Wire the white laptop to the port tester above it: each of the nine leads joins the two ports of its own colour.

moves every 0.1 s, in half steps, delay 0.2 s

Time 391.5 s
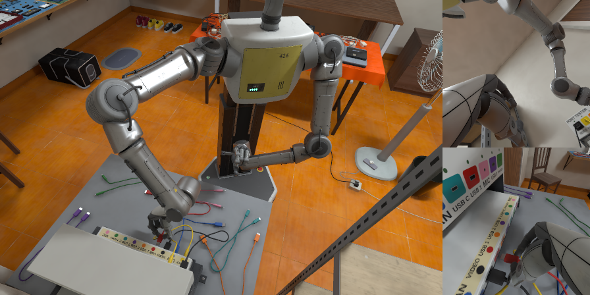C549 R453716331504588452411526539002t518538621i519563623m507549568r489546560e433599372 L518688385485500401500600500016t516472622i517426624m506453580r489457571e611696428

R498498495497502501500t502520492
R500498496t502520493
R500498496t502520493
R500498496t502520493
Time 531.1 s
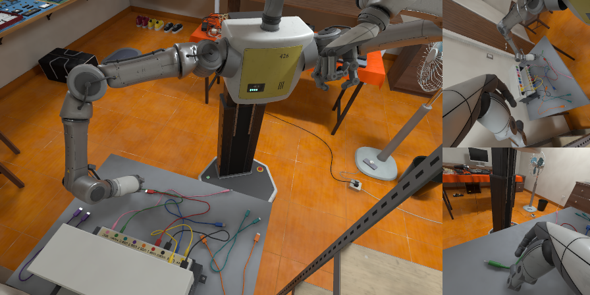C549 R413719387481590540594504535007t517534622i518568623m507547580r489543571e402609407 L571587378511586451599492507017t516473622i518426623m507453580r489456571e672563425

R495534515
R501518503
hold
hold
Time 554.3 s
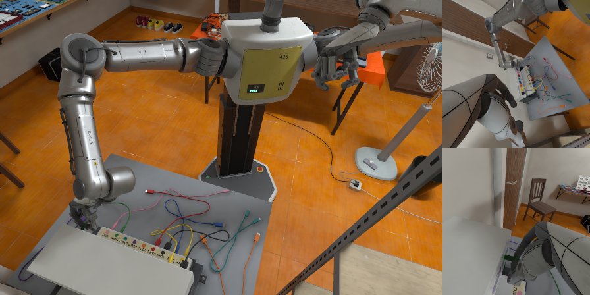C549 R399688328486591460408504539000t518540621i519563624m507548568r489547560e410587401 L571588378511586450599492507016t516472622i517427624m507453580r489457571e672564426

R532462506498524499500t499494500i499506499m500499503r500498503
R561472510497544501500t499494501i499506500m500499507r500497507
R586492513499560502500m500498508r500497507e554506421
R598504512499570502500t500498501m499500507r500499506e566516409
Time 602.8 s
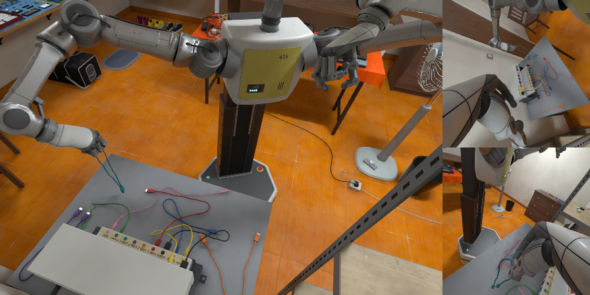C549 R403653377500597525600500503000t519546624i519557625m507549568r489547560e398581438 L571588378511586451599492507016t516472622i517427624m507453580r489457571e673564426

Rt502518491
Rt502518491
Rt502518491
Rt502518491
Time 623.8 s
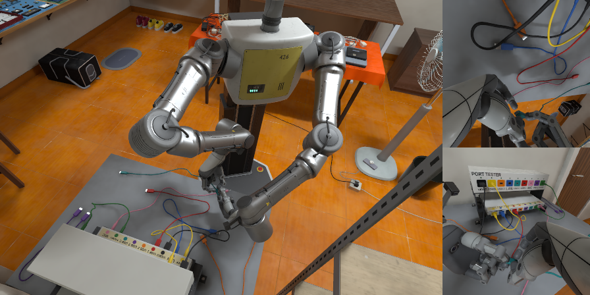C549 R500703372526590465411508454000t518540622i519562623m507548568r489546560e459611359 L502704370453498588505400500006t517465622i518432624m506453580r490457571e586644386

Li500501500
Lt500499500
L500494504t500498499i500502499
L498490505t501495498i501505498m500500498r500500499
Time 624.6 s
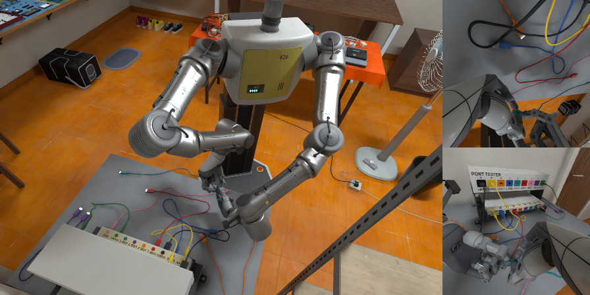C549 R500703372526590465411507454000t518540622i519562623m507548568r489546560e459611358 L502703370453498588505400500002t518462622i519435623m507453579r489457571e586644386

Lt500501500
hold
hold
L500496504
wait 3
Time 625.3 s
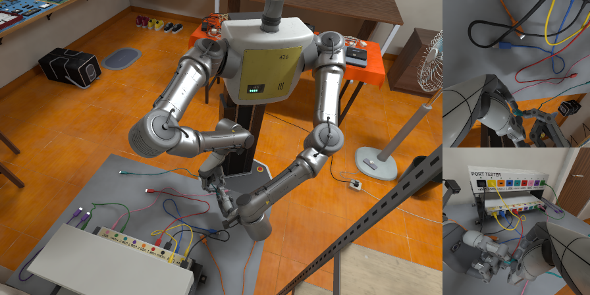C549 R501703372526590465411507454000t518540622i519562623m507548568r489546560e460611358 L502703370453498588505400500004t517464622i519434624m507453580r489457572e587644386

L503500503t500497500i500503500
Lt501495500i501505500
Lt501495500
L501498503t501495500i501505500
Lt500498499i500502499
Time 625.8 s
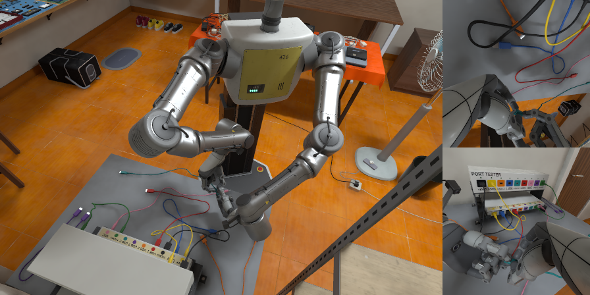C549 R501703372526590465411507454000t518540622i519562623m507548568r489546560e460611358 L502703370453498588505400500000t518461622i519437624m507453580r489457572e586644386

Lt500495498i500506497m500500498r500500498
Lt501491496i501510494m500500496r500500497
Lt501490496r500500497
Lt501489496i502510495m500500497r500500497
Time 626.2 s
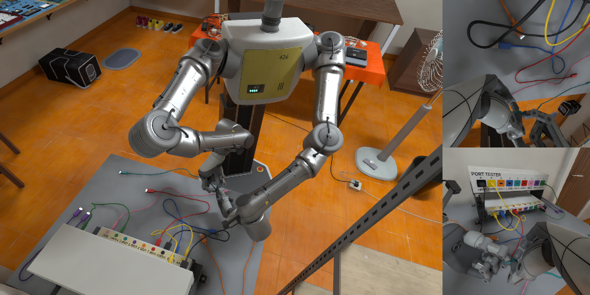C549 R500703372526590465411507454000t518540622i519562623m507548568r489546560e459611358 L502703370453498588505400500000t518459622i519439624m507453579r489457570e586644386

Lt501490496m500500497r500500497
Lt501490496m500500497r500500497
Lt501490496m500500497r500500497
Lt501490496m500500497r500499497
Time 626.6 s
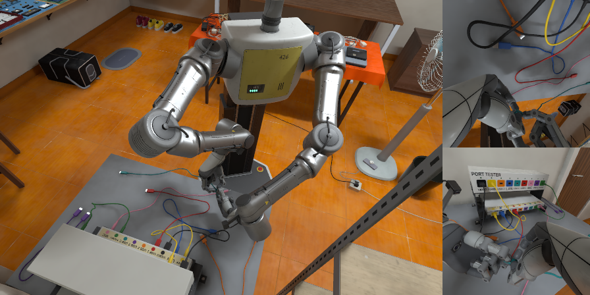C549 R501703372526590465411507454000t518540622i519562623m507548568r489546560e459611358 L502703370453498588505400500000t518458622i519439623m507453575r489456566e586644386

Lt501490496m500500497r500499497
Lt501490496m500500497r500499497
Lt501490497m500499497r500499498
Lt501490497
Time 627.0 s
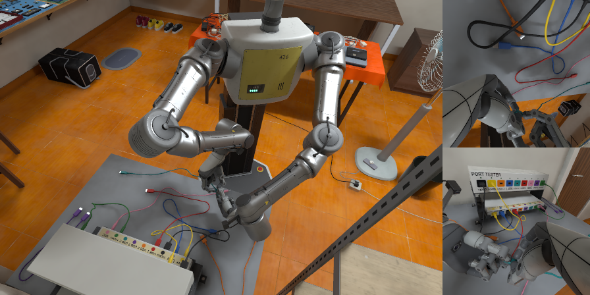C549 R500703372526590465411507454000t518540622i519562623m507548568r489546560e459611358 L502703370453498588505400500000t518458622i519439623m507453571r489456562e586644386

Lt500490496r500498499
Rt500503499i500496499 Lt500491496i502511495m500499499
Rt500501500i500499500 Lt500491496
Rt500499500i500501500 Lt500491497
Lt500491497
Rt500498500i500502500 Lt500491497
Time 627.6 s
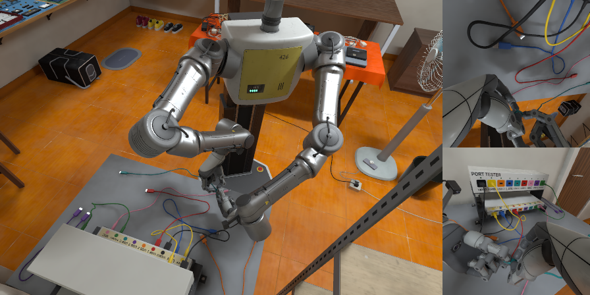C549 R500703372526590465411507454000t518540623i519562623m507548568r489546560e459611358 L502703370453498588505400500000t518458622i519439624m507451568r489453560e586644386

Ri500502500 Lt500490496
Rt499496500i499505500 Lt500490496
Rt499494500i499506500m500499504r500498504 Lt500490496
Ri499504500m500498508r500499506 Lt500491496
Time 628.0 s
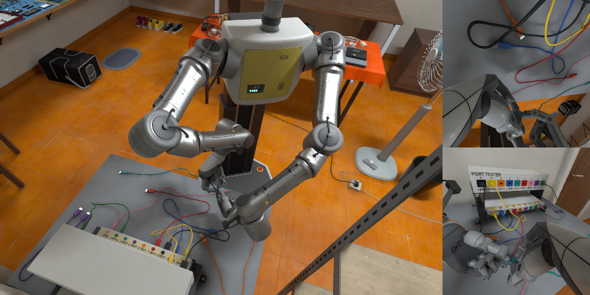C549 R501703372526590465411507454002t518538623i519564623m507548568r489546560e460611358 L502703370453498588505400500000t518458622i519439624m507451568r489453560e586644386

Rm500498508r500499506 Lt500491497
Rm500500507r500499506 Lt500491497
Rr500499505 Lt500490497
R503500503499502502500 L503498503498500504500t500490496
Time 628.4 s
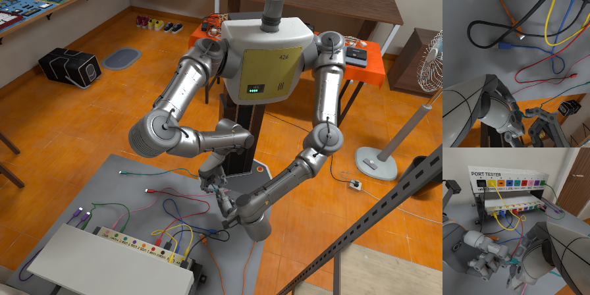C549 R501703372526590465411507454009t517532623i518569623m507546576r489545567e460611358 L502703370453498588505400500000t518458622i519439624m507451568r489453560e586644386

R503504503494506508500m500500501e545506488 L502496505491500509500t500490496
R505508504492508514500e574512483 L504496506485500513500t500490496
R505510502490510517500e587512483 L506496505489498510500t500490496
R505510502493508516500e573512489 L505496502t500490496
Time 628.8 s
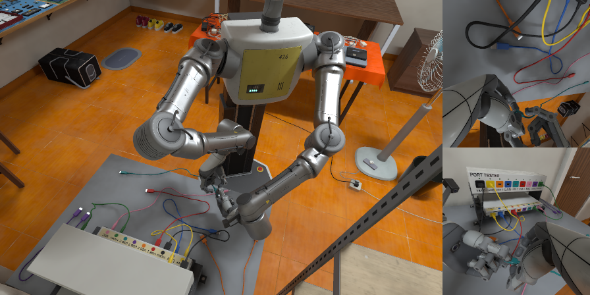C549 R500704373522590462410504456009t517532623i518569623m507547579r489544571e463612357 L501703371453499588509400504000t518458622i519439624m507451568r489453560e588644385

R502504501495506511500e544506496 Lt500490497
Lt500490497
Lt500490496
Lt500490496
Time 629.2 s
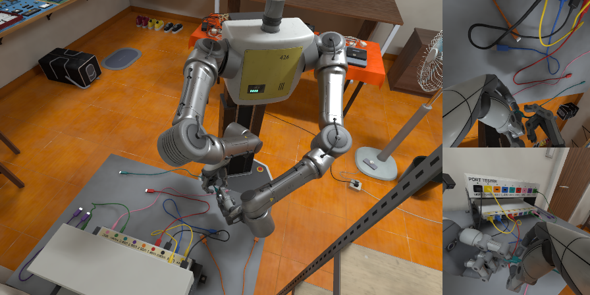C549 R501705372512589457408493461009t517532623i518569623m507547580r489544571e477615355 L502703371452501588512401507000t518458622i519439624m507451568r489453560e592645385

L503498503t500490496
R503496503497498501500t500503500i500498501 Lt500491496
R503494503496494505500t501506500i501496501e522496499 Lt500491496
R503494503494494508500i501495500 Lt500491496
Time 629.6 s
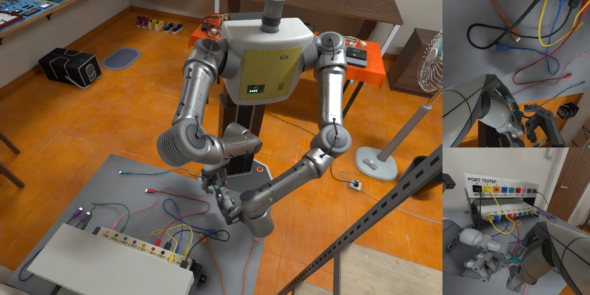C549 R500705372512589457408493461009t517532623i518569623m507547580r489544571e478615355 L502703371452501588512401507000t518458622i519439624m507451568r489453560e592645385

R504494502495496506500t501506500i501494500 Lt500490497
Rt501506500i500494500 Lt500490497
Rt500502499i500498499 Lt500490497
Rt501508496i501492495m500500499r500500499 Lt500490496
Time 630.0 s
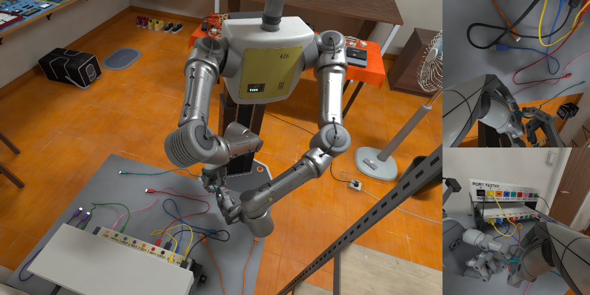C549 R501704372510588454410488458001t518538623i519564625m507547580r489544571e482615354 L502703371452500588512401507000t518459622i519440624m507451568r489453560e592644385

Rt502514494i503486492m500500497r500500497 Lt500490496
Rt502518492i504483490m500500496 Lt500490496
Rt502517493i503484492r500500497 Lt500490497
Rt501518493m500500497r500500497 Lt500490497
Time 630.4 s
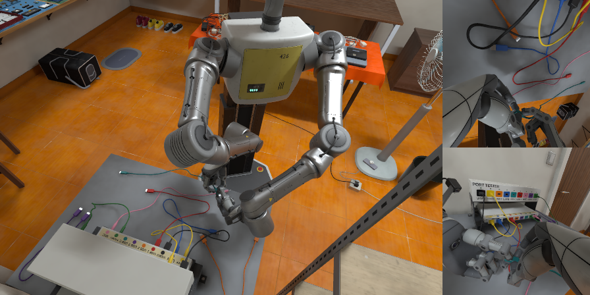C549 R501704372510588454410488458000t518540622i519562623m507547577r489544569e482615354 L502703371452500588512401507000t518459622i519440624m507451568r489453560e592644385

Rt501517493i503484492m500500497r500500497 Lt500493498i501507497
Rt501517493i503484491m500500497r500501497 Lt500498499i500502499
Rt501517493m500500497r500501497 Lt500501500i500499500
Rt501517493m500500497r500501497
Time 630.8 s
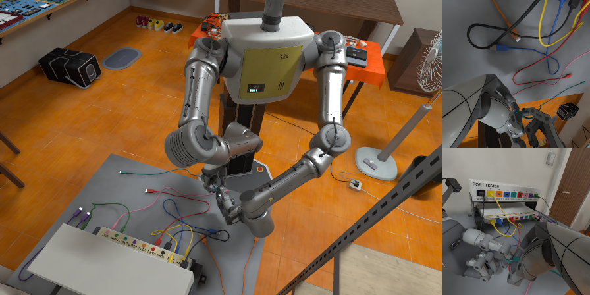C549 R501704372510588454410488458000t518540622i519562623m507547573r489544565e482615354 L502703371452500588512401507000t518459622i519439624m507451568r489453560e592644385

Rt501517493m500500497r500501497 Lt500501500i500499500
Rt501517493m500501498
Rt501517493m500501498r500501499 Lt500503499i500496499
Rt501517493m500501499 Lt499508499i499493499m500501505r500502504
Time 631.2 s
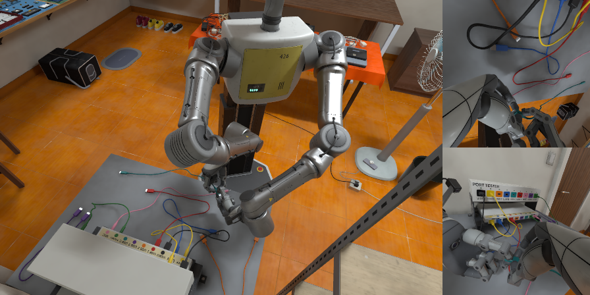C549 R501704372510588454410488458000t518540622i519562623m507547570r489546561e482615354 L502703371452501588512401507000t518461622i519438624m507451568r489453560e592644385

Rt501517493m500501499 Lt498512500i499490500m500502508r500503507
Rt501517493 Lt499509500i499492500m500502508r500503507
Rt501517493 Lm500500506r500501506
Rt501517493 Lt500501500m500500504r500500504
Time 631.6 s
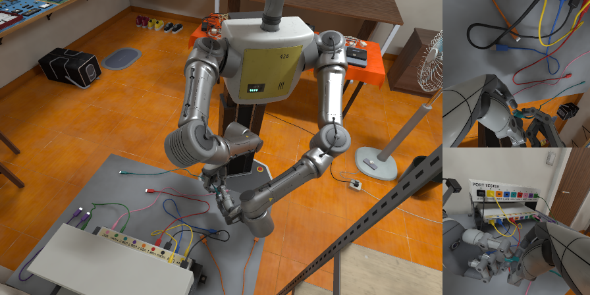C549 R501704372510588454410488458000t518540622i519562623m507548568r489546560e482615354 L502703371452501588512401507013t516470622i518429623m507453574r489456566e592644385

Rt501517493 Lm500500503
Rt501517493
Rt501517493 L504498502r500500501
Rt501517493 L507498494
Rt501517493 L511498485
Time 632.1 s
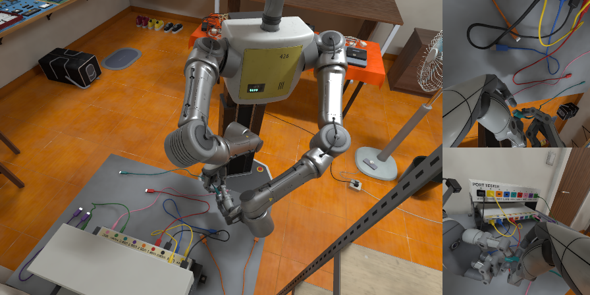C549 R501704372510588454410488458000t518540622i519562623m507549568r489546560e482615354 L502703371452500588512401507017t516473622i518426623m507453580r489456571e592644385

Rt501517493 L516496474
R501496503t501517493e508486497 L520496465
R501484503t501517493e521468497 L523496464
R499468502t501517493e529448498 L525494470496502500500
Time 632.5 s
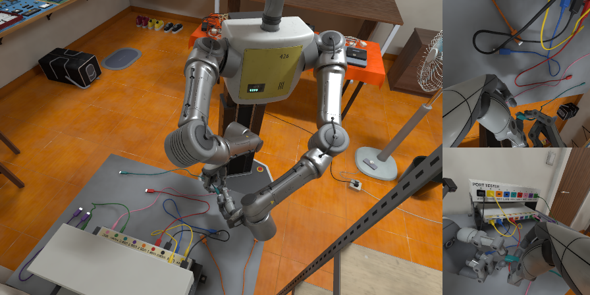C549 R501704372510588454410488458000t518540622i519562623m507549568r489546560e482615354 L504703367452500588512401507017t516473622i518426623m507453580r489456571e590644385

R492454498500504500500t501517493e522428501 L531480475488506501500
R474456490500510500500t501517493e490420502 L539460476479512503500
R437474475501522498500t501517493e434430509 L560434470463520505500
R404496460502532496500t501517493e372450520 L574412468451526506500e600418469
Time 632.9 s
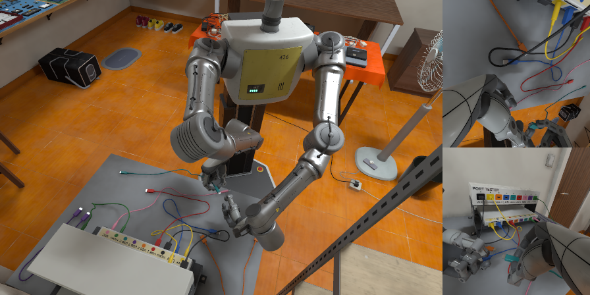C549 R500699372510588454410488459000t518540622i519562623m507549568r489546560e487606354 L509702360454503589512401510017t516473622i518426623m507453580r489456571e587642385

R387508453502538496500t501517493e349460532 L582394474447530506500e615400480
R384512451502540496500t501517493 L580384488447532506500e618398492
R386512452502540496500t501517493e353478556 L579374505444532507500e617396505
R388510451502540496500t501517493e349498570 L575372523444532507500e614398515
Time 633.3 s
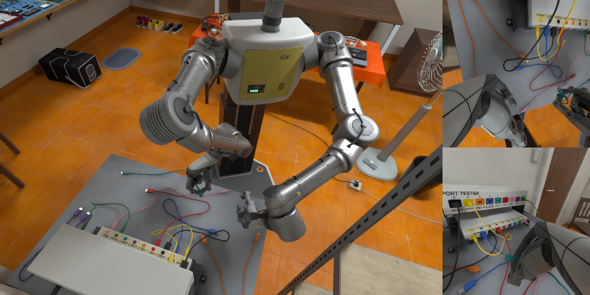C549 R482697364503589454403491478000t518540622i519562623m507549568r489546560e466595358 L523687353469530590520410538017t516473622i518426623m507453580r489456571e607626379

R386510452500540496500t501517493e359510578 L567372537446532508500e609404526
R382510450500538496500t501517493e391506571 L559372545446534508500e595408537
R382512450500538496500t501517493e426500556 L556372550445542505500
R388516451498538495500t501517493 L557372553442550502500
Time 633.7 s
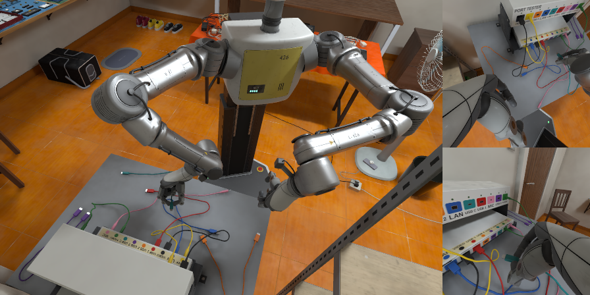C549 R458700353492589456400495506000t518540622i519562623m507549568r489546560e437593371 L539662355485564575535432565017t516473622i518426623m507453580r489456571e632604382

R404524456497534497500t501517493 L557374553442558498500
R424534463499526497500t500517493 L556376554441564495500
R458542476498514499500t500517493 L556376556440566492500
R486546487t500517493 L559376558439568494500
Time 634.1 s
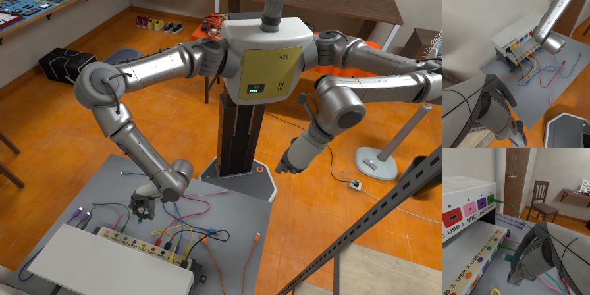C549 R434704343484590459405498532000t518540622i519562623m507549568r489546560e424594381 L551637364504590543560464571017t516473622i518426623m507453580r489456571e649586393

R500542496t500517493 L560380556439566494500e568454577
R503532497t500517493 L562382557440566492500
R502516501t500517493 L559390553444562492500
Rt500517493 L552402546450554495500
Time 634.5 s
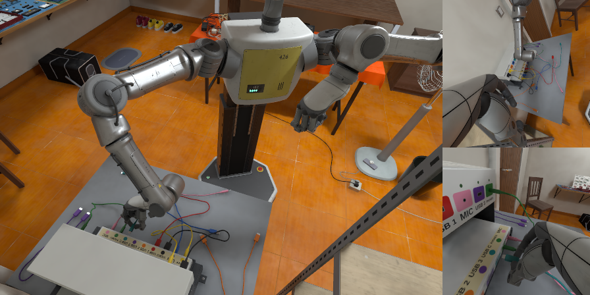C549 R428714339482590460408499538000t518540622i519562623m507549568r489546560e425600379 L563612373517598493588488547017t516473622i518426623m507453580r489456571e663574408

Rt500517493 L540428534464540497500
Rt500517493 L526456521479526497500
Rt500517493 L512480508492512498500
Rt500517493 L504494502498504499500
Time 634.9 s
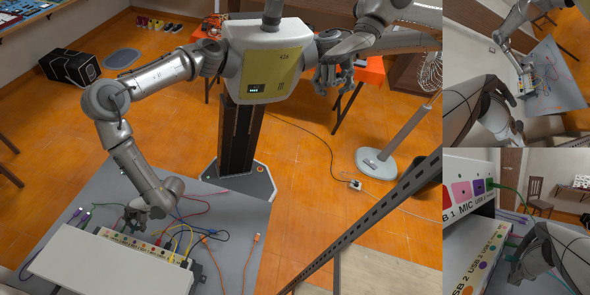C549 R428716339482589459408499538000t518540622i519562623m507549568r489546560e426602378 L574592381510587452599496514017t516473622i518426623m507453580r489456571e676570424

Rt500517493 L499498502
Rt500517493
Rt500517493
Rt500517493
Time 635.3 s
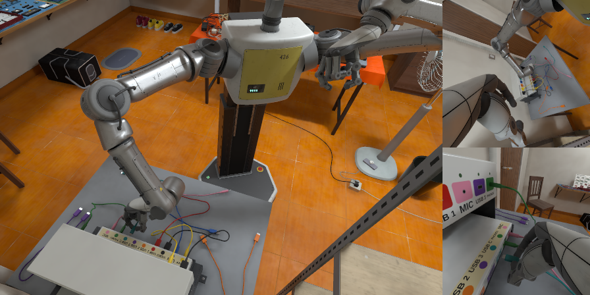C549 R428716339482590459408499538000t518540622i519562623m507549568r489546560e426602378 L575590381508585448600495508017t516473622i518426623m507453580r489456571e677571426

Rt500517493
R501496503t500517493
Rt500517493
Rt500517493
Rt500517493
Rt500517493
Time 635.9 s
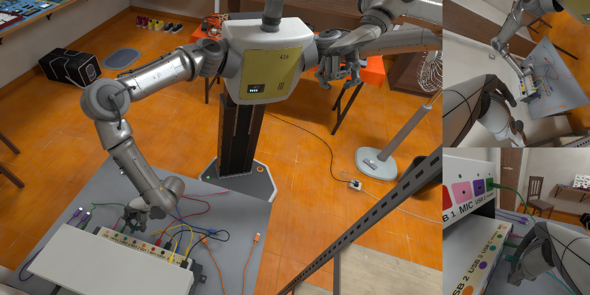C549 R428716339482590459408499538000t518540622i519562623m507549568r489546560e426602378 L575590381508585448600495508017t516473622i518426623m507453580r489456571e677571426

R500498500495500491500t500517493
R499498497489500480500t500517493
R497498497491498481500t500517493
R496498498496498489500t500517493
R499498497t500517493
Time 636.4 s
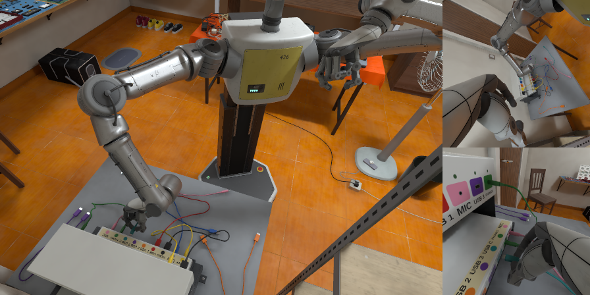C549 R428716338489589455408508538000t518540622i519562623m507549568r489546560e423601381 L575590381508585449600495508017t516473622i518426623m507453580r489456571e677571426

Rt500517493
Rt500517493
Rt500517493
Rt500517493
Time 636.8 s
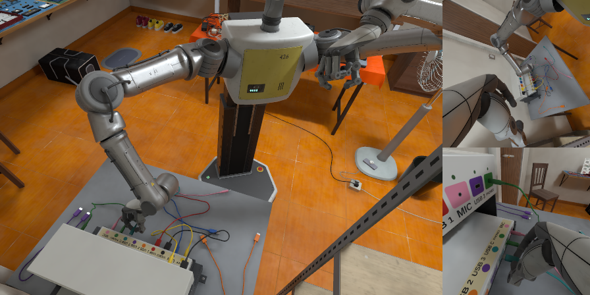C549 R428716337492589455408511537000t518540622i519562623m507549568r489546560e421600382 L575590381508585448600495508017t516473622i518426623m507453580r489456571e677571426

Rt500517493
R498498504t500517493
Rt500517493
R499498502t500517493
